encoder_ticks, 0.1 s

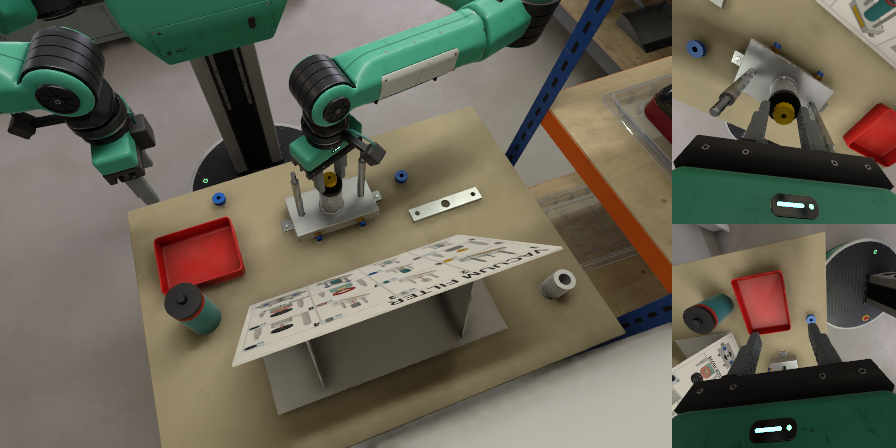R joints 109 47 -96 124 -76 90 -13, 452 -172 215, 1 -1 -100, -100 0 -1, 60. L joints 85 36 -84 116 -93 94 -79, 494 108 124, 1 0 -100, 35 -94 0, 36. Torso joints 593. Base. Camera 888 -3 745, -44 13 -89, 34 94 -3
3285,2579,958,3464,1187,3067,1901,60,3016,2455,1091,3371,988,3123,1145,36,593,0,0,2048

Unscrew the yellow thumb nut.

3285,2578,959,3464,1187,3067,1901,60,3017,2455,1090,3371,990,3121,815,36,593,0,0,2048
